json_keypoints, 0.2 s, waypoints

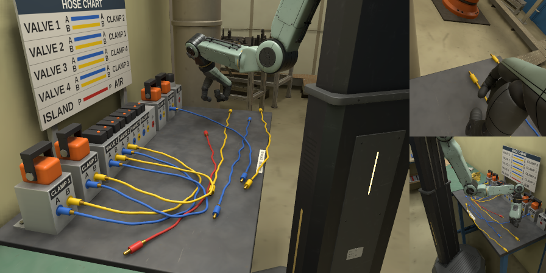R 549 147 66, 10 16 -98, 10 -98 -15, 12, tips 22 35 129, 23 78 130, 8 52 89, -14 48 80. Base. Camera -693 542 462, 89 -25 -39, -28 -96 0
{"arm": {"points": [537.0, 127.9, 184.0, 547.6, 162.7, 68.5, 550.9, 131.5, 63.8], "thumb": [22.2, 34.6, 128.6], "index": [23.3, 78.3, 130.1], "middle": [7.8, 52.5, 89.2], "ring": [-13.5, 48.1, 79.5]}, "base": [0.0, 0.0, 0.000]}

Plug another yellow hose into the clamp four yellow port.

{"arm": {"points": [528.0, 99.0, 170.4, 547.2, 121.7, 53.0, 545.1, 89.9, 50.9], "thumb": [22.1, 34.5, 128.6], "index": [22.9, 78.6, 130.1], "middle": [7.8, 52.6, 89.1], "ring": [-13.5, 48.7, 79.2]}}
